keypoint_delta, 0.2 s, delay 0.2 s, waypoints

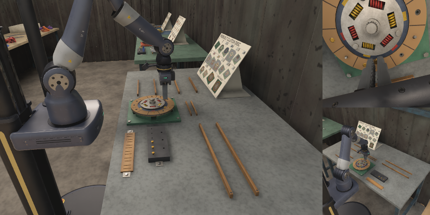R 5 415 927, 0 100 -1, -7 1 100, 7. Base. Camera 498, -1 46 89, 100 3 0

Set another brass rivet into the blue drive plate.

R512515553499499510500499495 B500500500
